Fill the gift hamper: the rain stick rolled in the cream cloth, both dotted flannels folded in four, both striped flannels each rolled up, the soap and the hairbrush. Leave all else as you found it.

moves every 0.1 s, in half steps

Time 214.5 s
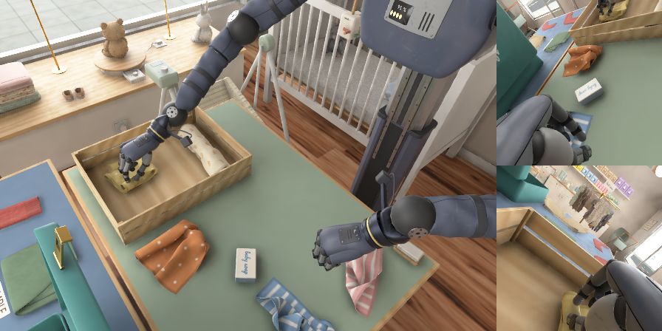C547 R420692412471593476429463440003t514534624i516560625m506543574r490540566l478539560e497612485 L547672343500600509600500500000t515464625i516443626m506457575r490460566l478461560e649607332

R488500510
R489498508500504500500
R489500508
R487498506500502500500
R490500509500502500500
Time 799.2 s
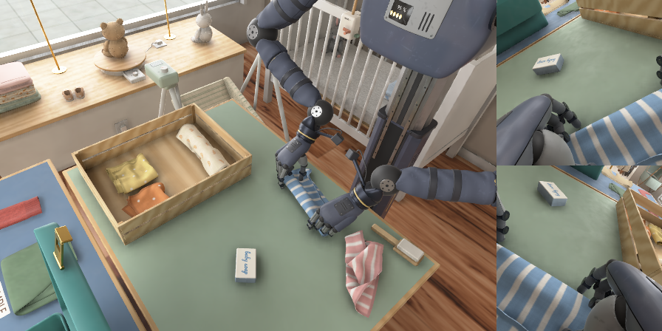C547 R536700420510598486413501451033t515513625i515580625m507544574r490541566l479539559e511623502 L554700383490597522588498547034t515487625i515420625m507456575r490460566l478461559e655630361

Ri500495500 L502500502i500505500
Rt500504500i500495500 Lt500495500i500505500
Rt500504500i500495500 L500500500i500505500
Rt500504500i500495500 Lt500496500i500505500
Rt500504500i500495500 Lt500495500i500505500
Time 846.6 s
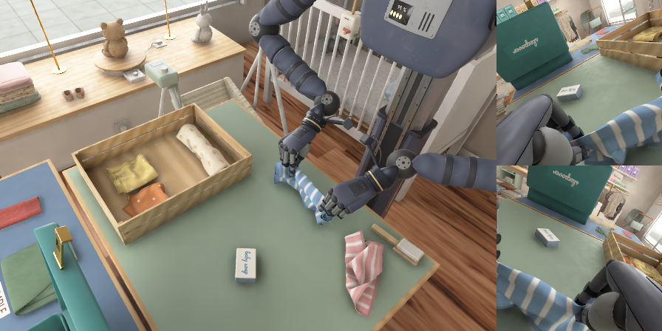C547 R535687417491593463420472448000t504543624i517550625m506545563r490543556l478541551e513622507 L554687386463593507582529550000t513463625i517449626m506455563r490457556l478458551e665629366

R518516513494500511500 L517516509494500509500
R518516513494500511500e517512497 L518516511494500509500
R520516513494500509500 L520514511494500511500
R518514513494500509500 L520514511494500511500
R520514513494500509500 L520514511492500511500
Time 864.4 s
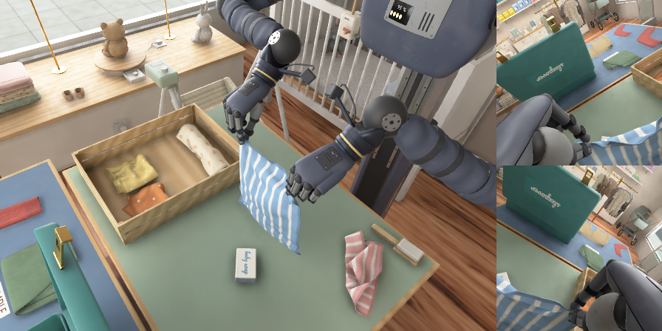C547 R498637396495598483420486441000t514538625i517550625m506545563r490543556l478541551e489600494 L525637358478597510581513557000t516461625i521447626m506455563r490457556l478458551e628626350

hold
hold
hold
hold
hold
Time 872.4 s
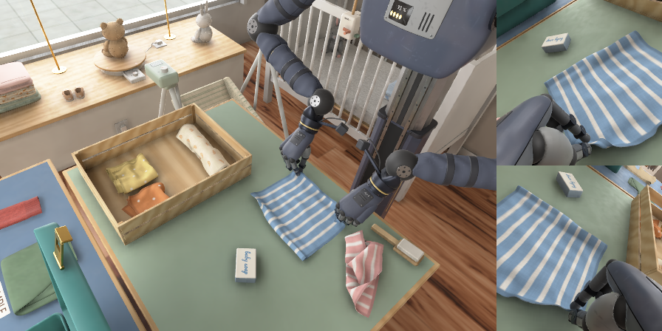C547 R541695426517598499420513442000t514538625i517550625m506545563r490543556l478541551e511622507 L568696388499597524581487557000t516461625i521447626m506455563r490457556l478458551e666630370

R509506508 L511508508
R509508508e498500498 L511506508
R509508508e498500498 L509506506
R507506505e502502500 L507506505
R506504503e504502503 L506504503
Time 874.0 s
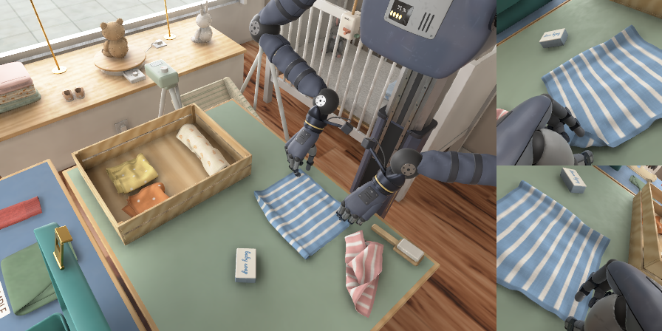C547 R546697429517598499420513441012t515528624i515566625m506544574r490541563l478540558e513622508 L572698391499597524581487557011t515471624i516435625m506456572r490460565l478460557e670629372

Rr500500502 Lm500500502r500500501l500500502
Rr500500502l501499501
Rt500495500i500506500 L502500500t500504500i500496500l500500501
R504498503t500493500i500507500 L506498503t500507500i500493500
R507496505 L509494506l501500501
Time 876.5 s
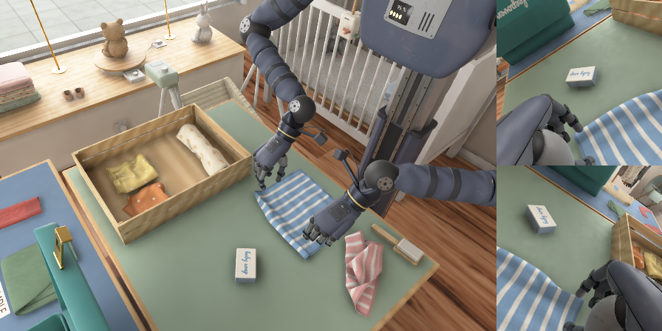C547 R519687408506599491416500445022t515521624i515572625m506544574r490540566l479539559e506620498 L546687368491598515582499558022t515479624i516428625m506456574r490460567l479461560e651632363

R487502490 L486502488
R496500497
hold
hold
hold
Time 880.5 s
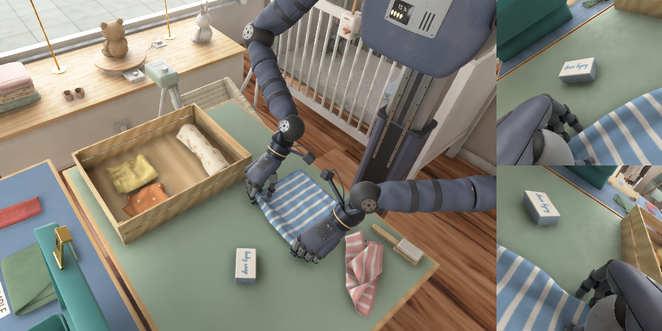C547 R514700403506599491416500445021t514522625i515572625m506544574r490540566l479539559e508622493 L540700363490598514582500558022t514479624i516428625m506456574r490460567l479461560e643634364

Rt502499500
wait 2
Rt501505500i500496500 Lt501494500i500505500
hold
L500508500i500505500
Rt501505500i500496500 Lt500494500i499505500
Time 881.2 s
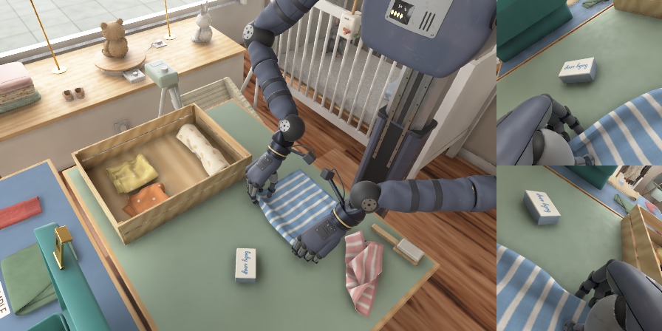C547 R514700403506599491416500445017t514524624i516569625m506544574r490540566l479539559e508622493 L540700363490598514582500558016t515475625i516433626m506456574r490460567l479461560e643634364

Rt501505500 Lt500494500i500505500
Rt501505500i500496500 Lt500494500i500505500
Rt501500500i500496500 Lt500493499i501506500
Ri500496500 Lt500493499i501506500
Ri500496500 Lt499493499i500506500
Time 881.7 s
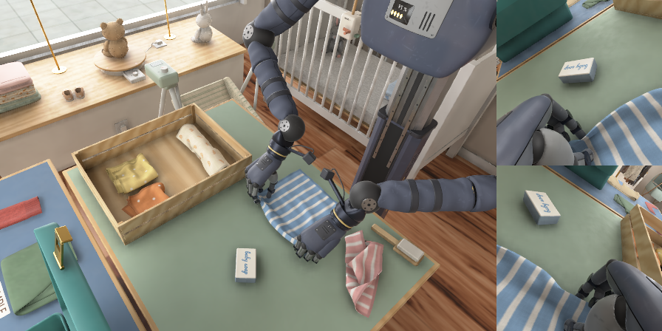C547 R514700403506599491416500445013t515525624i516563625m506544574r490540566l479539559e508622493 L540700363490598514582500558006t516469625i516440626m506456574r490460567l479461560e643634364

R498508500i500496500 Lt499495500i500506500
Ri500496500 L500508498t499496500i500506500
Rt500501500i500496500 Lt499495500i501506499
Ri500495500 Lt499494500i501507499
Ri500495500 Lt500497500i501504499
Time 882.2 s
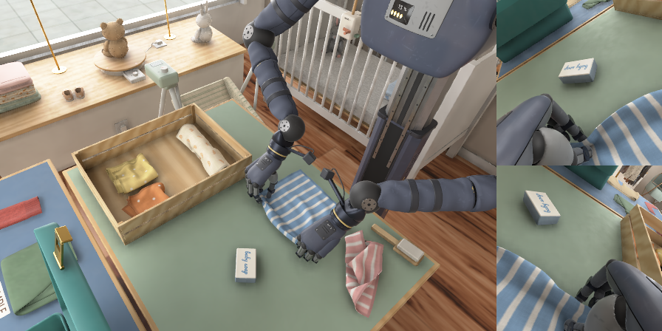C547 R514700403506599491416500445010t515525624i516556626m506544574r490540566l479539559e508622493 L540700363489598514582500558000t515465625i517448626m506456574r490460567l479461560e643634364

R498510500i501495500 L500510498t500494498i501507498m500500499r500500499l500500499
Ri501495500 Lt501488496i502511496m500500497r500500497l500500498
Ri501495499 Lt501485495i502514495l501500497
Ri501495499 Lm500500497r500500497
R498508502t501504499i500498499 L500508498m500500497r500500497l501500497
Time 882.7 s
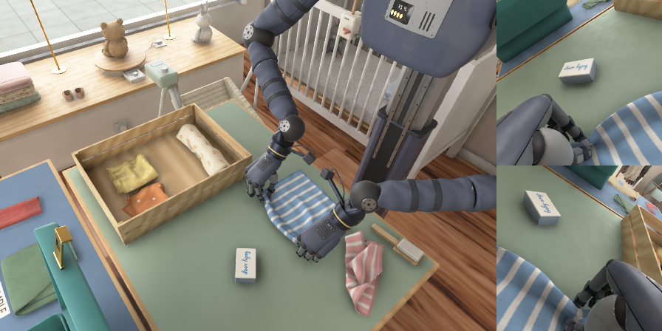C547 R514700403506599491416500445007t514525624i517550625m506544574r490540566l479539559e508622493 L540700363489598514582501558000t515464625i517449625m506456571r490460563l479461557e643634364

Rt501508499i500495498m500500499r500500499l500500499 Lm500500497r500500497
Rt501514497i501490496m500500497r500500497l500500497 Lm500500497r500500497l500500498
R498508500t501514498i501492497l501500497 Lm500500497r500500497l500500498
R498510500t501513497i501493497m500500497r500500497 L500510498m500500497l500500498
Rt501513497m500500497r500500497l501501498 Lm500500497r500499497l500499498
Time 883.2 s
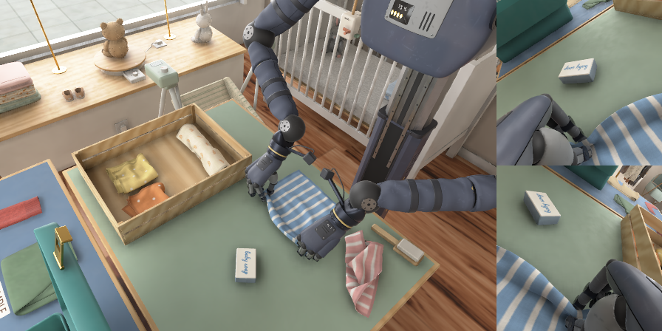C547 R514700403506599491416500445000t515530624i518545624m506544570r490540562l479539556e508623493 L540700363489598514582501558000t515464625i517449625m506456566r490461559l479461553e643634364

Rt501513497i502491496m500500497l500500498 Lm500500497
R496508501m500500497r500500497l500500498 Lm500499498l500499499
Rm500500497l500500498 Lm500499498r500499499l500499499
Rm500500497r500501497l500501498
R498510500m500500497l500501498 L502508498r500499499l500499499
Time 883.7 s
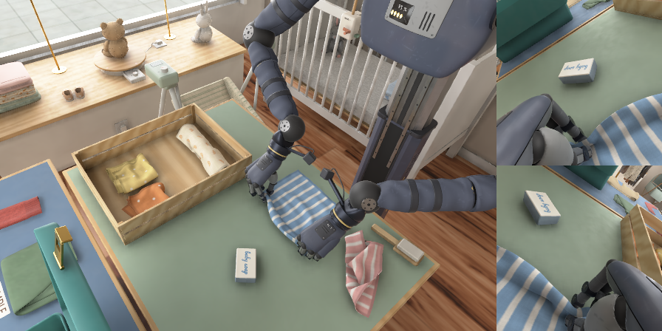C547 R514700403506599491416500445000t516531624i521546624m506544565r490541558l479540553e508623493 L540700363489598514582500558000t515464625i517449625m506455563r490459557l478459551e643634364

Rm500500497 Lr499499499l500499499
R498508502m500501498r499501498l500501499 Lr499498499
Rl500501499 L500510498
hold
Rr500502499l500501499
hold
R498510500
hold
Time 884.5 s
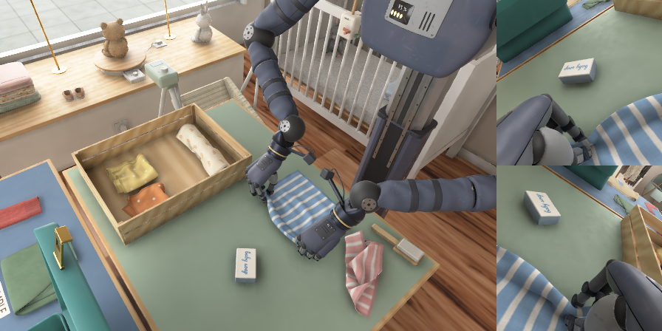C547 R514700403506599491416500445000t516531624i521546624m506545563r490543556l478542551e508623493 L540700363489598514582501558000t515464625i517449625m506455563r490457556l478458551e643634364

hold
R496508501
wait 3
R498506502t501514496i499488494 L502508498t501483495i503515494
R498502502 L502504498t501483494i503516493
R498496502t501515496i500487494 L502498498t501483494
R498488502 L502490500
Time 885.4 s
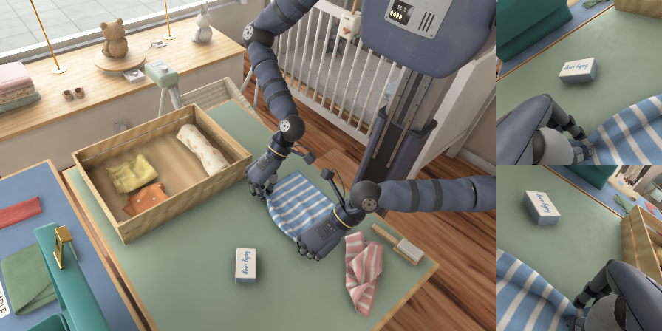C547 R514700403506599491416500445000t514532624i517547624m506545563r490543556l478542551e508623493 L540700363490598514582500558000t515463625i518449626m506455563r490457556l478458551e644634364

R500480500 L502482500
R502474500 L502474500
R502470500 L502470498
R500468502500500502500 L500468498
R498464500499500504500 L498464500500500502500
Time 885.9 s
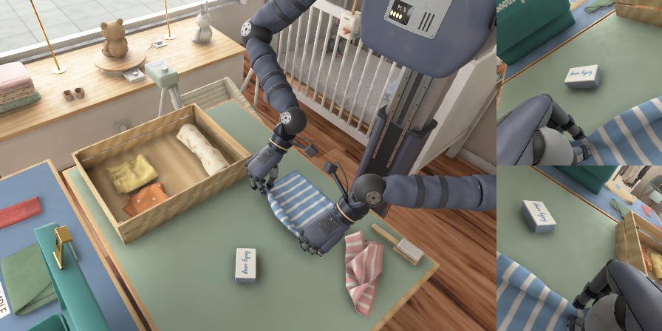C547 R514693404505599491416499445000t514531624i518546624m506545563r490543556l478542551e506621495 L540693363490598514582500558000t515463625i517448626m506455563r490457556l478458551e645633363

R496458499497500506500 L496460499497502504500
R494452499494498509500e487486508 L496454499495502507500
R494448497492498511500e485486508 L496448499494502511500
R492446497492498511500 L494446499494500513500
R491446494494498509500 L492446497496500512500
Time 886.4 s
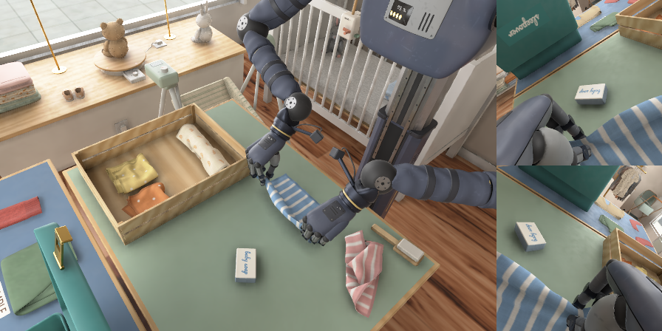C547 R512680403498599486417490445000t514532624i518546624m506545563r490543556l478542551e503618497 L539680362482598510582509557000t515463625i517448626m506455563r490457556l478458551e648632361

R487446494497498508500 L490446496497500508500
R487448494497500504500 L489448494e493490483
R485450491 L487450494500500502500e487490480
R483452491t502515496 L485450491
R480452489 L482452489
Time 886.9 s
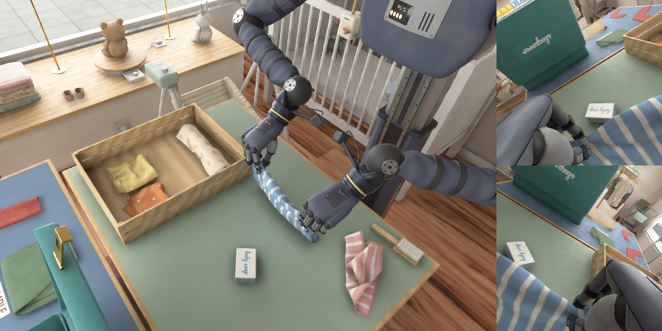C547 R509667401494598484418486444000t514532624i518547624m506545563r490543556l478542551e500614497 L536668361478597508581513557000t515463625i517448626m506455563r490457556l478458551e646630357

R478452488e479478491 L478452488
R476452486e478476488 L476452488
R474452484 L474450486
R474456484 L474456486
R474460486 L478462486
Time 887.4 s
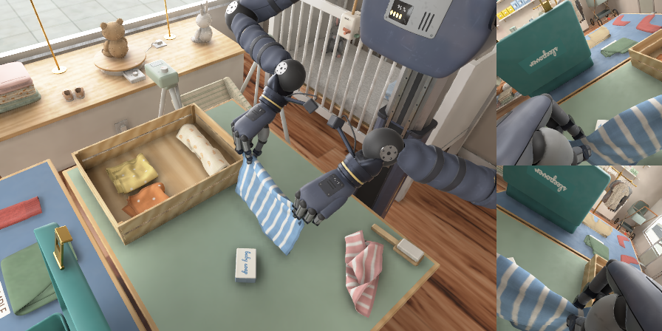C547 R502654397494599484418486444000t514532624i518547624m506545563r490543556l478542551e495609494 L529654357478597508581513557000t515463625i517448626m506455563r490457556l478458551e638629353

R480470489 L482470489
R485478491 L487478492
R492488497 L493488495
hold
hold
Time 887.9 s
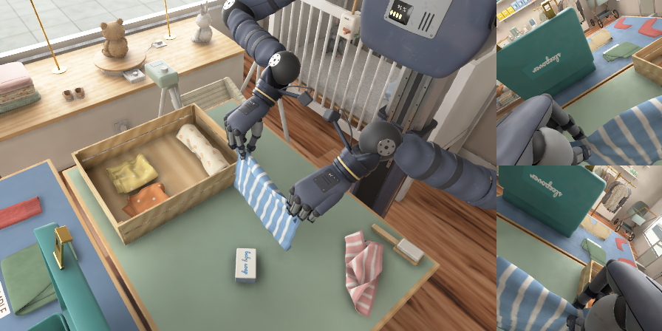C547 R498649395494599484418486444000t514532624i518547624m506545563r490543556l478542551e493606493 L526649355479597508581513557000t515463625i517448626m506455563r490457556l478458551e634628351

hold
hold
hold
hold
hold
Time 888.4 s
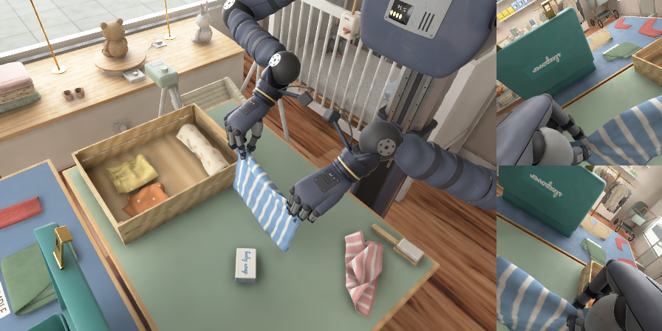C547 R498649395494599484418486444000t514532624i518547624m506545563r490543556l478542551e493607493 L526649355478597508581513557000t515463625i517448626m506455563r490457556l478458551e634628351

hold
hold
hold
hold
hold
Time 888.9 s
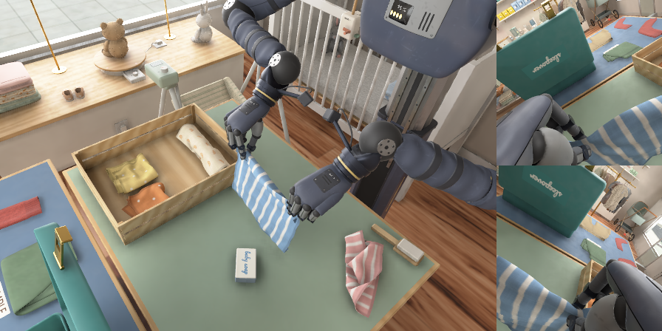C547 R498649395494599484418486444000t514532624i518547624m506545563r490543556l478542551e493607493 L526649355478597508581513557000t515463625i517448626m506455563r490457556l478458551e634628351

hold
hold
hold
hold
hold
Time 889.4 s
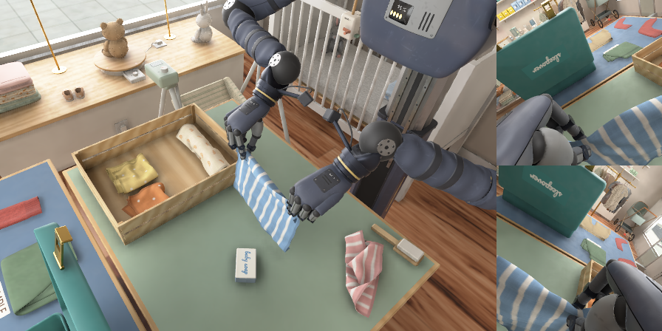C547 R498649395494599484418486444000t514532624i518547624m506545563r490543556l478542551e493607493 L526649355478597508581513557000t515463625i517448626m506455563r490457556l478458551e634628351

hold
hold
hold
hold
hold
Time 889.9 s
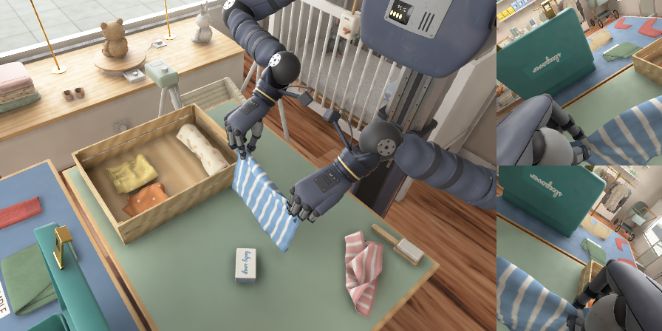C547 R498649395494599484418486444000t514532624i518547624m506545563r490543556l478542551e493607493 L526649355478597508581513557000t515463625i517448626m506455563r490457556l478458551e634628351

R502506498 L502504500
R502512498 L502510500
R504518499500498500500 L504518499
R508522499500498498500 L506522501
R512526500 L510526502500500498500
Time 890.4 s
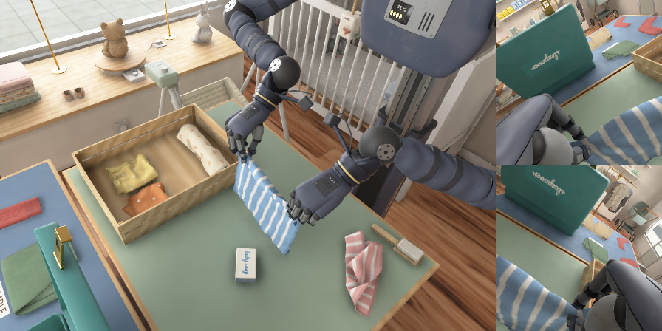C547 R499652395495599484418487444000t514532624i518547624m506545563r490543556l478542551e494608493 L527652355479597509581513557000t515463625i517448626m506455563r490457556l478458551e635628352

R512528502503500496500 L512528504501500496500
R511528506e504506499 L515528507503500496500
R513528508503500496500e504504503 L517528509503500496500
R518526513503500496500e505506505 L518526513503500496500
R526526516503500494500 L523526518503500494500
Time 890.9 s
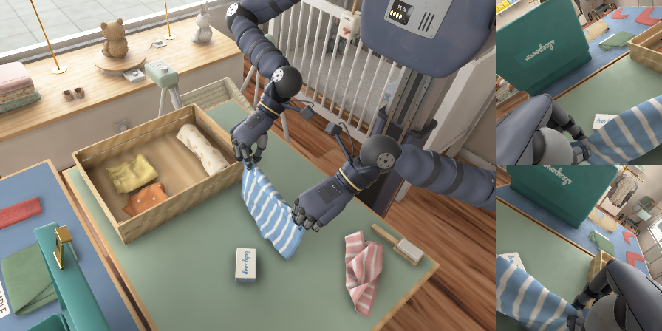C547 R502659396498599486418490443000t514532624i518547624m506545563r490543556l478542551e496610494 L531659357481598510582510557000t515463625i517448626m506455563r490457556l478458551e639629354

R529524519503500494500 L527524521505500495500
R529524521505500493500 L529524519505500495500
R529526521505500493500 L529526519505500493500
R527528521505500493500 L527528519505500493500e518498501
R527530519505500493500 L527530519506500491500
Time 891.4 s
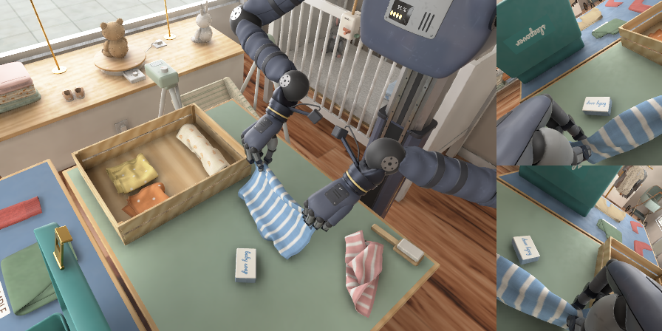C547 R511667402504599490418498443000t514532624i518547624m506545563r490543556l478542551e498613496 L539667363487598515582502557000t515463625i517448626m506455563r490457556l478458551e644630356

R527530519506500491500 L527530519506500491500
R527532519508500491500 L527532521508500491500
R527532519508500491500 L527532519508500489500
R527532519508500489500 L527532519508500489500
R525530518508500487500 L528532517508500489500
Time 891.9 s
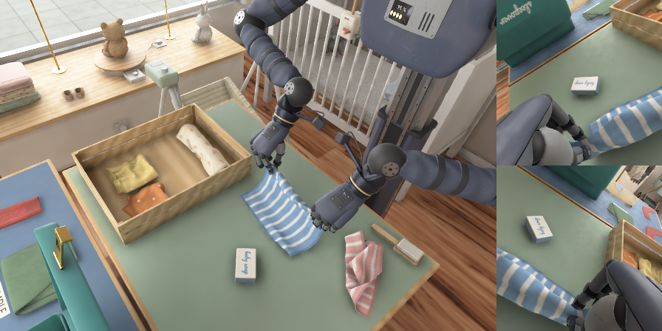C547 R518674407511599496418507443000t514532624i518547624m506545563r490543556l478542551e501616498 L545674367495598520582492557000t515463625i517448626m506455563r490457556l478458551e648630358

R523530518508500487500e502502500 L526530516508500487500
R523530518508500487500 L524530516508500487500
R524530516510500486500 L523530518510500486500
R524530516511500484500 L523530518511500484500
R522528514511500484500 L524528516511500484500
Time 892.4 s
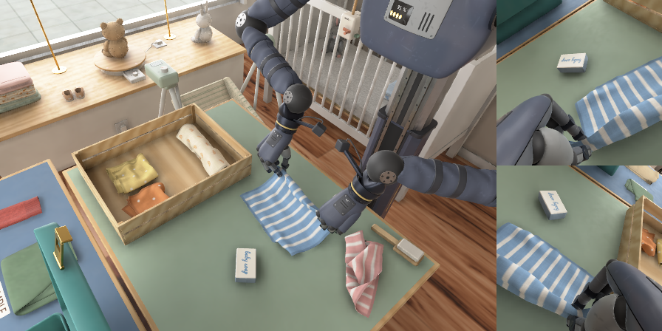C547 R525683412525597505420524445000t514532624i518547624m506545563r490543556l478542551e502617498 L553683373508595529580476556000t515463625i517448626m506455563r490457556l478458551e649631359

R520528513511500484500 L522528514511502484500
R518526513513500484500 L518528511511502484500
R516524511511500484500 L514524510511500484500
R513522508510500486500 L511520510510500486500
R509518508508500487500 L509516508508500487500
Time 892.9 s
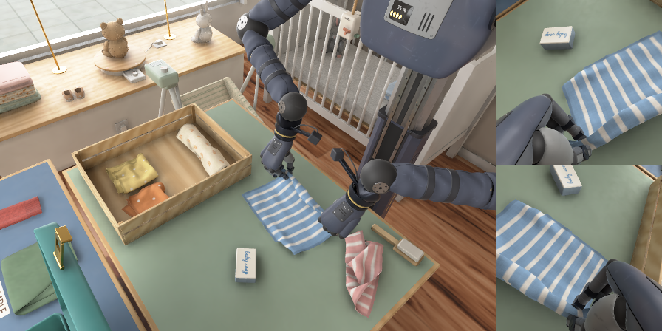C547 R530690416539591515425541448000t514531624i518546624m506545563r490543556l478542551e503618496 L558690377522590539575459552000t515463625i517449626m506455563r490457556l478458551e647632359

R507512505508500491500 L508512503508500491500
R505508505505500493500 L506510501505500493500
hold
R500502500
L500500502
